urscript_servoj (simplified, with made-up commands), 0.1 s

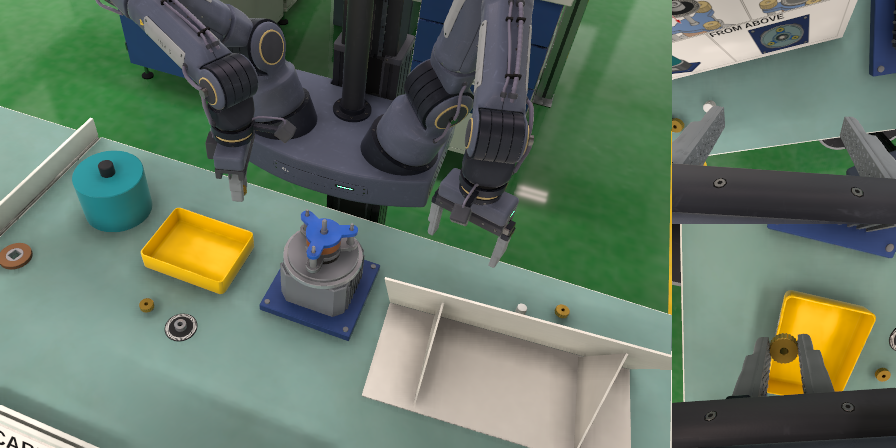R joints 15 39 61 104 -49 79 -42, 399 -65 151, 0 0 -100, 96 29 0, 23. L joints -46 12 -64 107 -10 62 -28, 378 332 165, 0 0 -100, -26 -97 0, 101. Torso joints 477. Base. Camera 1066 334 916, -64 -21 -74, -36 93 4
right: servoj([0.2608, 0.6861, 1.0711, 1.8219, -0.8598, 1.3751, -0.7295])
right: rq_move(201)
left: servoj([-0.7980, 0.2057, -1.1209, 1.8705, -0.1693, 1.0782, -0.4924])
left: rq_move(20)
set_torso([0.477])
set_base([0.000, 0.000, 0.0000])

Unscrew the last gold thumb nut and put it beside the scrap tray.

right: servoj([0.3443, 0.5680, 0.9957, 1.9566, -0.8085, 1.2378, -0.3208])
right: rq_move(255)
left: servoj([-0.9025, 0.2343, -1.0699, 1.8519, -0.1582, 1.1266, -0.4068])
set_base([0.000, 0.000, 0.0002])
